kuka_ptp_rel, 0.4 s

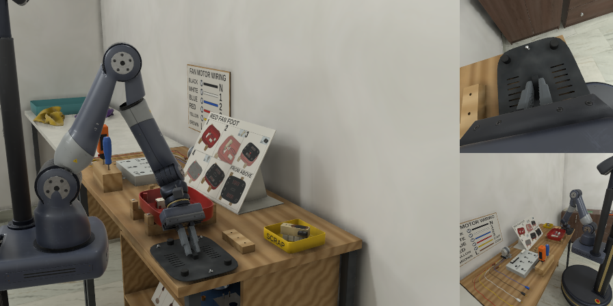R joints 4 35 120 -77 41 -39, 388 -164 26, 14 -65 -75, -98 -22 1, 13. Torso joints 440. Base. Camera 144 -1387 617, 26 93 -25, 96 -27 0

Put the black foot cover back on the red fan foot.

PTP_REL {A1 -0.08, A2 -2.65, A3 0.17, A4 2.79, A5 0.66, A6 -3.62}
GRIP(0.0)
